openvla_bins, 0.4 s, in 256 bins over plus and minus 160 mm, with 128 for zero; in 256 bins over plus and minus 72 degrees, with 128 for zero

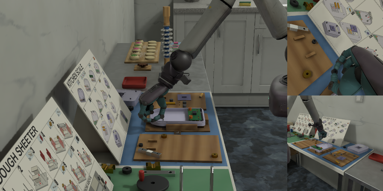R 29 93 1542, 1 95 33, -94 13 -33, 3, tips 18 34 106, 19 58 108, 7 45 65, -10 41 58, -22 41 52. Base. Camera 641, -2 -94 -33

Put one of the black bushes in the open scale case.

148 104 187 127 125 129 1 128 128 128 128 128 128 128 128 127 128 129 127 128 128 128 128 128 128
